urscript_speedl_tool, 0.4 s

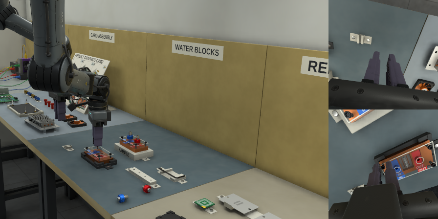R -225 452 1262, -1 100 0, 36 0 -93, 13. L -389 396 1380, 1 100 -1, -61 1 79, 18. Base. Camera 505, 1 25 97, 100 -3 0

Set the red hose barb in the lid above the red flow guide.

speedl(in_tool([0.027, 0.115, -0.060, 0.00, 0.00, -0.92]), a=5) # right
rq_move(162) # right
speedl(in_tool([0.000, -0.053, -0.009, 0.00, 0.00, 0.00]), a=5) # left
rq_move(207) # left
set_base([0.000, 0.000, 0.000])
